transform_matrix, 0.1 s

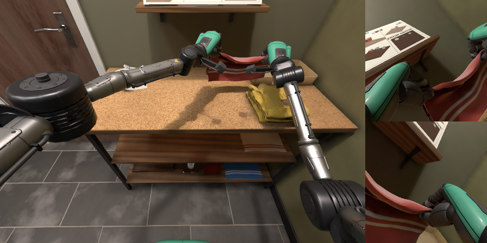R 769 -336 978, 77 -15 -62, 61 -12 78, 0, tips 15 38 125, 21 52 126, 4 53 126, -13 47 121, -28 49 110. L 767 -140 1006, 66 -42 -62, -52 35 -78, 0, tips 18 -37 125, 21 -51 126, 8 -48 126, -13 -47 122, -27 -49 109. Base. Head 0 38. Camera 158 0 1257, 68 0 -74, 0 -100 0
right matrix: 0.187 0.614 0.767 0.769 0.982 -0.116 -0.146 -0.336 -0.001 0.781 -0.625 0.978; gripper: 0.000; thumb: 0.015 0.038 0.125; index: 0.021 0.052 0.126; middle: 0.004 0.053 0.126; ring: -0.013 0.047 0.121; little: -0.028 0.049 0.110
left matrix: -0.545 -0.518 0.659 0.767 -0.838 0.345 -0.422 -0.140 -0.009 -0.783 -0.622 1.006; gripper: 0.000; thumb: 0.018 -0.037 0.125; index: 0.021 -0.051 0.126; middle: 0.008 -0.048 0.126; ring: -0.013 -0.047 0.122; little: -0.027 -0.049 0.109
base: 0.000 0.000 0.000
head: 0.000 0.661

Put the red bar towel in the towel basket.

right matrix: 0.188 0.613 0.768 0.769 0.982 -0.116 -0.148 -0.336 -0.002 0.782 -0.624 0.978; thumb: 0.020 0.075 0.107; index: 0.019 0.029 0.115; middle: 0.005 0.042 0.121; ring: -0.012 0.047 0.121
left matrix: -0.545 -0.518 0.660 0.767 -0.838 0.345 -0.422 -0.140 -0.009 -0.783 -0.622 1.006; thumb: 0.020 -0.073 0.107; index: 0.019 -0.029 0.116; middle: 0.005 -0.038 0.120; ring: -0.013 -0.048 0.122; little: -0.027 -0.050 0.109
base: 0.004 -0.006 0.000
